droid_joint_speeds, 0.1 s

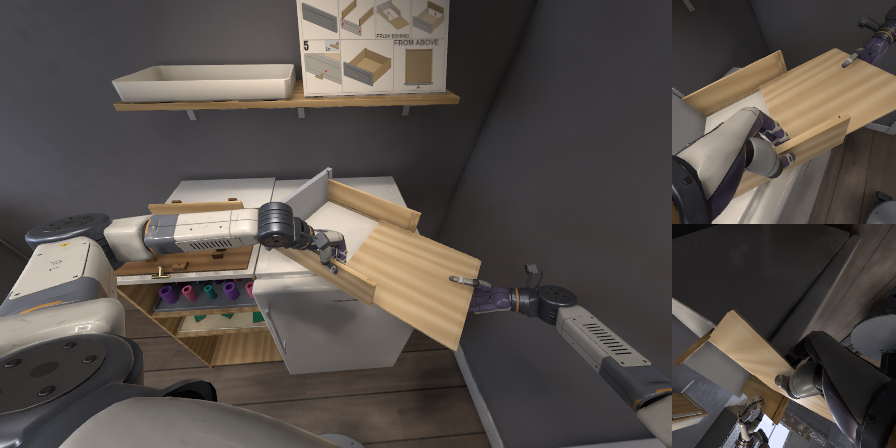R joints 47 38 -64 59 138 -65 72, 592 -138 12, -2 96 26, 10 26 -96, 1, tips 13 38 124, 19 54 125, 5 53 126, -13 51 122, -27 51 109. L joints 58 66 -72 126 56 -51 55, 467 163 83, -9 -30 -95, -96 28 1, 7, tips 16 -34 124, 21 -56 125, 4 -55 125, -13 -54 122, -28 -53 109. Torso joints 706. Base. Head 22 43. Camera 128 31 573, 68 27 -68, 37 -93 0

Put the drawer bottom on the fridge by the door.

[0.02, -0.07, -0.01, -0.02, -0.03, 0.03, 0.04, 1.00, 0.000, 0.000, 0.000, 0.000, 0.000, 0.000, 0.000, 0.000, 0.000, 0.000, 0.000, 0.000, 0.000, 0.000, 0.000, 0.00, 0.00, 0.00, 0.00, 0.00, 0.00, 0.00, 1.00, 0.000, 0.000, 0.000, 0.000, 0.000, 0.000, 0.000, 0.000, 0.000, 0.000, 0.000, 0.000, 0.000, 0.000, 0.000, 0.000, 0.000, 0.000, 0.00, 0.00, 0.00]
